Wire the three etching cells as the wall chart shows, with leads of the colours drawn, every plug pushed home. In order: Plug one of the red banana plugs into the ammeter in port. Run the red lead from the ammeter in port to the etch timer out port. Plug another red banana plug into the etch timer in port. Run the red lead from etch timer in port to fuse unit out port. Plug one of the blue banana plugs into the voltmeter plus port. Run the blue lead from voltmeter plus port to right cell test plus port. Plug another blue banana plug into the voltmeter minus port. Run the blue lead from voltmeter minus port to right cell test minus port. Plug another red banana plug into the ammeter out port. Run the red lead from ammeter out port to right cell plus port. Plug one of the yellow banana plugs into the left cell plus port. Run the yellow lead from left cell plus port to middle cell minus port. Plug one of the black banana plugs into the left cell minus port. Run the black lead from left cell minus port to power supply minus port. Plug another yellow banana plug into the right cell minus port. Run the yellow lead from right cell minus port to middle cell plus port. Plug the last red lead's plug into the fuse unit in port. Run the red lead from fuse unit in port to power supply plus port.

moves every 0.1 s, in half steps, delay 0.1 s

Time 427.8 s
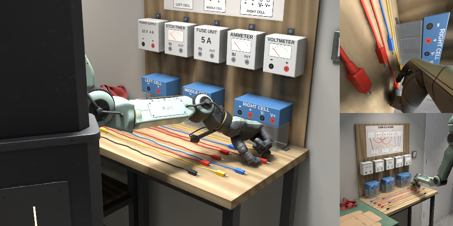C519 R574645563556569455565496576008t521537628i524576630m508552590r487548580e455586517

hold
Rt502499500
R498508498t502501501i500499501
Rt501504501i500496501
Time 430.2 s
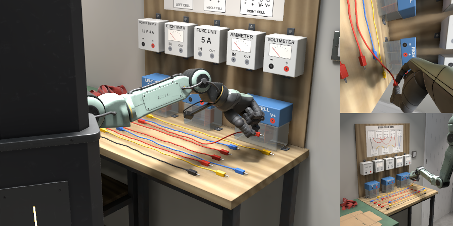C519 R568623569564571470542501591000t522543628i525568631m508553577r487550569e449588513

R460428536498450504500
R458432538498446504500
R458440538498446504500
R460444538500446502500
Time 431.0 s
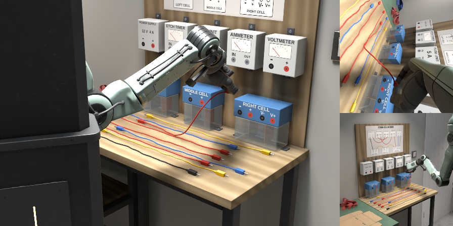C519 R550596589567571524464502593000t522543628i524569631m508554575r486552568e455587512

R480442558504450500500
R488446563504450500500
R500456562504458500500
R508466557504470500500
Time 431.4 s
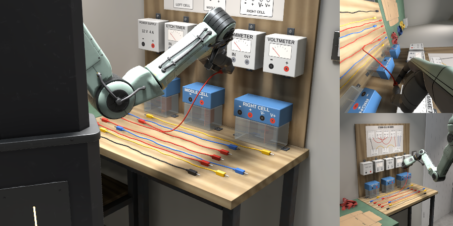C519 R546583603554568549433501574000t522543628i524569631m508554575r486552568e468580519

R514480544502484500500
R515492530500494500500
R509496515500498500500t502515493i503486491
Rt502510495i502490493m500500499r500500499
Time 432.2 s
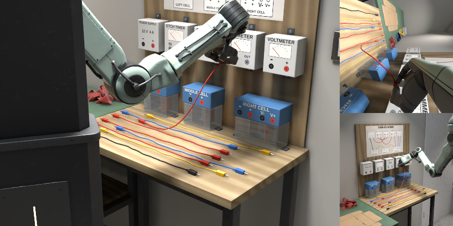C519 R548580612549567556425500566000t522543628i524569630m508554575r486552567e477573525

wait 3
R502498502498502502500
R504498504496504504500
R505498507493504505500
R505500507494504503500
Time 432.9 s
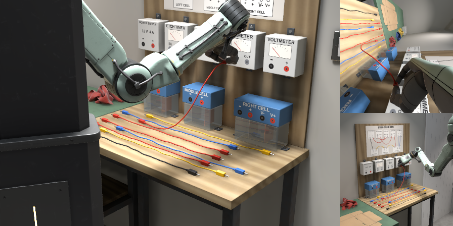C519 R549580612548569554426500567000t522543628i524569630m508554576r486552567e478572526

R505500507
R503498506
R504498504
R506500505
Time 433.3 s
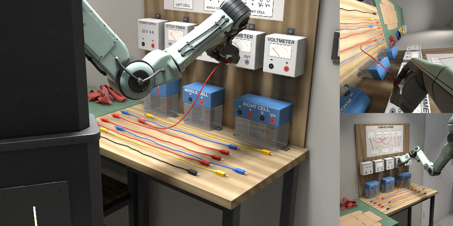C519 R550579614548571551427500568000t522543628i524569630m508554576r486552567e479571528

R506500505
R503500506
R503500506
R505500507t501508497i502492496
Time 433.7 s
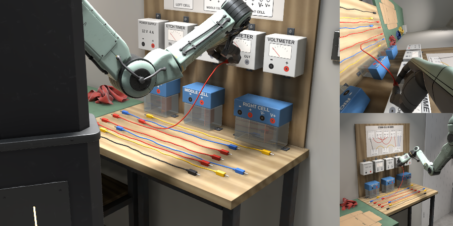C519 R551580615548571551427500568000t523542628i524569630m508554576r486552567e480570528

R509500509t501510496i502490495r500500501
R509502511t500511495i502488494
R507502509500500502500t501513494i502487493
Rt501515492i503486492
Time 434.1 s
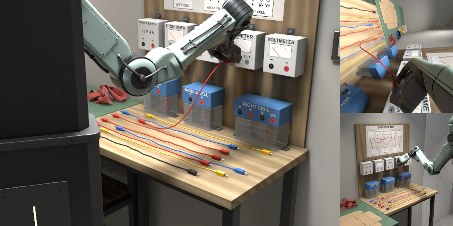C519 R552580616548571551427500568000t523542628i524569630m508554576r486552568e481569529

Rt501517491i503484491
hold
Rt501512494i500488493r500500499
Rt501508497i499492496m500500499
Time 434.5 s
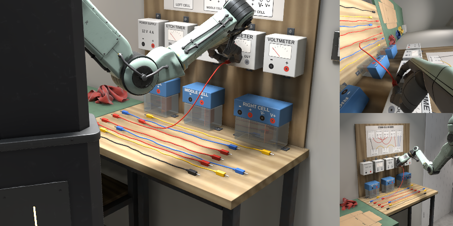C519 R552580616548572551427500568000t523543628i527568630m508554576r486552568e481568529

Rt502507497i500492496
Rt502509496i502490495
Rt501507497i501492496
Rt502508496i502491495m500500501
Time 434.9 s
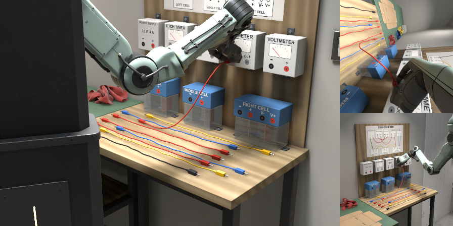C519 R552580616548572551427500568000t522543628i524569631m508554575r486552567e481568529

R498500498t502511495i502489494
R496500496t502513493i503487492
R493500493t502514493i503486492
R491498491t502509496i502490495m500500499
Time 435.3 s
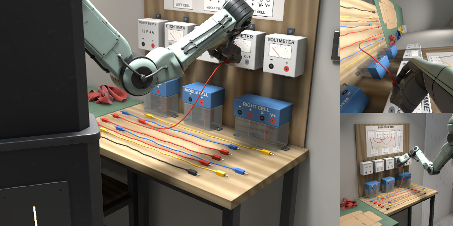C519 R552580616548571551427500568000t522543628i526569630m508554576r486552567e481569529

R491500491t501507497i499493496
R493502493
Ri501493496m500500501
hold
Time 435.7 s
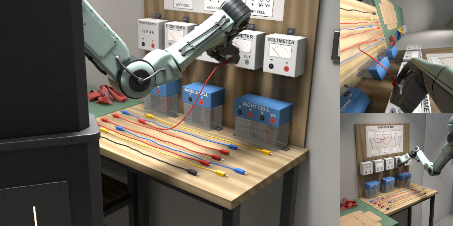C519 R550580614548571551427500568000t522542629i524569630m508554575r486552567e480570528

hold
hold
hold
R486504479498504500500
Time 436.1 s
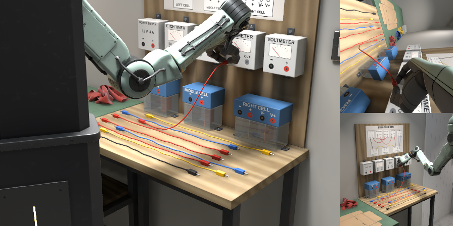C519 R550580614548572551427500568000t522543628i525569630m508554576r486552567e479570528

R472514455498512502500
R473532443498528502500t502508496i501492496
R482544440498540502500t502510495i501490495r500500501
R491552445498544502500t502512494i501489494
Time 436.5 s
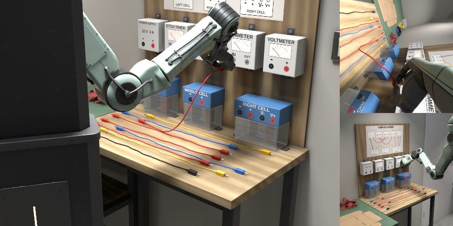C519 R546585604554573542438500579000t523543628i525569630m508554576r486552567e472577523

R501554454498546502500t502514493i502487493
R510554463498548500500t503515492i503486492
R517552468498548500500t503517490i503484490
R521550472500548498500
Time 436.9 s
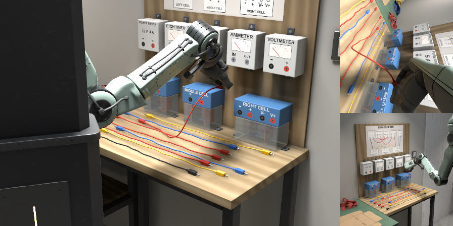C519 R547597593564574520470501595000t523543628i525568631m508554576r486552568e457585515

R522548476500548498500t503518491i502483490
R522550480500546498500
R524552480498546496500
R524556480498548496500
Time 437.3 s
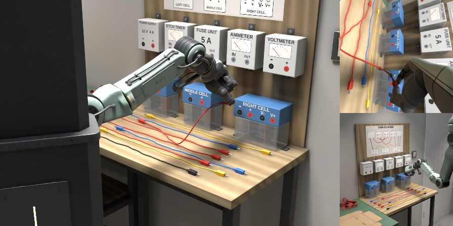C519 R553608586567574496505501600000t523543629i524568631m508554576r486552568e449588513

R522558480500548496500
R518564480501546494500
R516570479501544494500
R516576481501540494500
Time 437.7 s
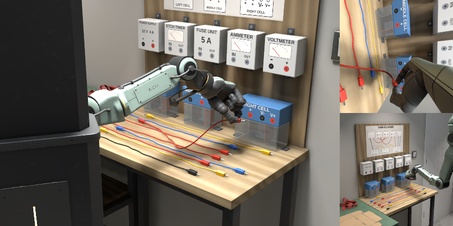C519 R557621580564572472540500591000t523543629i524568631m508554576r486552568e446589514

R516576483501538494500
R509574487501532494500
R507566491500522496500
R505554494500512498500
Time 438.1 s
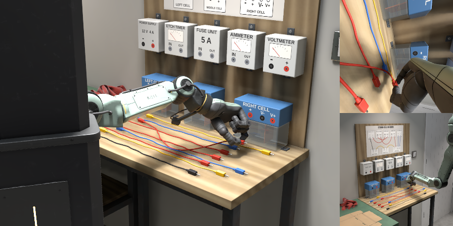C519 R560637576557570457563497578000t523543629i524568631m508554576r486552568e447588517

R502536498
R500520500
Rt502514493i503487493m500500499r500500499
Rt501509495i502491495
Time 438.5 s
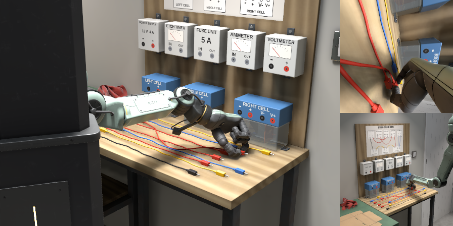C519 R560644576556569455565497576000t523543629i524568631m508554576r486552568e448587519

Rt501508496i501492496
hold
hold
hold
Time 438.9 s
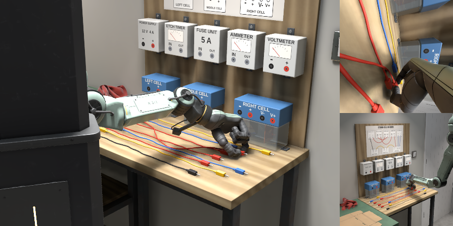C519 R560644576556570455565497576000t522542629i524568631m508554575r486552567e448587519

hold
hold
Rt501504498i501496498
Rt500501500i500499500
Rt500499500i500501500
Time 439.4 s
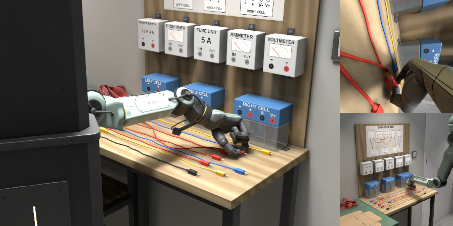C519 R560644576556570455565497576000t522542629i524568631m508554575r486552567e448587519

hold
Rt500499500i500501500
Rt500499500i500501500
Rt500495499i499505499m500500501r500500501
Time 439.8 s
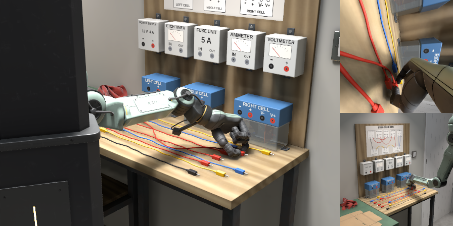C519 R560644575556570455565497576002t522541629i524570631m508554575r486552567e448587519

Rt500494499i499507499m500499506r500498506
Rt500497500i499505500m500497509r501496508
Rm500498509r501497508
R498490502m500500507r500499506
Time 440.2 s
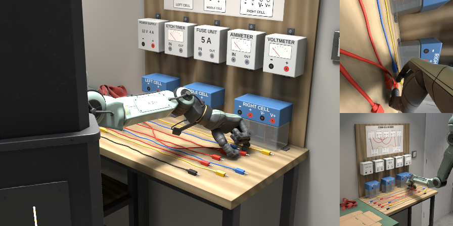C519 R560644576556570455565497576009t522536629i523577631m508552582r486549574e448587519

R493472505m500501505r500500504
R489458509i500499500r500500503
R489454509m500500502
R491460509
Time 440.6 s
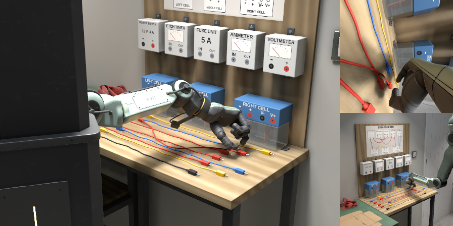C519 R559639577556570455565497576009t522536629i523577631m508552588r487548579e447588519

R493470507
R496482504
hold
R500498500
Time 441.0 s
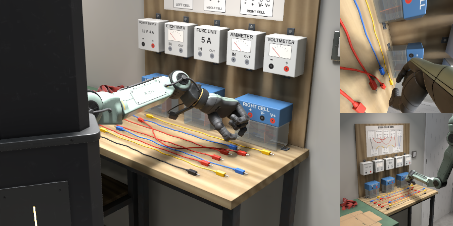C519 R557632578556570455565497576009t522536629i523576631m508552589r487548580e446588519

hold
hold
R509520487500502498500
R515534467502504498500
R510512437502506498500
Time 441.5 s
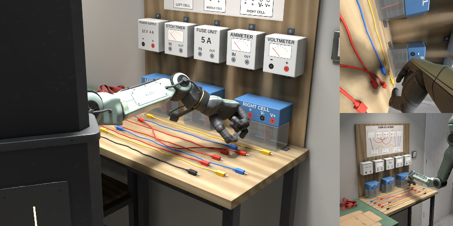C519 R559635576556569454566496575009t522536629i523576631m508552589r487548580e447588519

R498478421502508496500
R483452468
R475444530498500500500
R488474565496496502500
